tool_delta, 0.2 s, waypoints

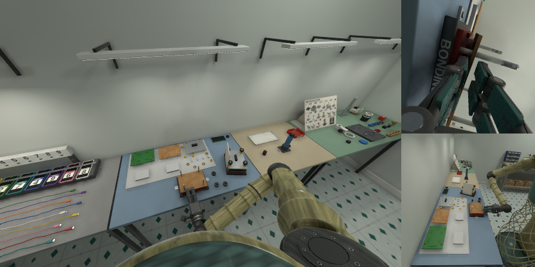R -62 783 397, -30 10 95, -3 -100 9, 13. Base. Camera 830, 0 64 77, 100 0 0

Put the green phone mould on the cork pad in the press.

R500500496 B500500500
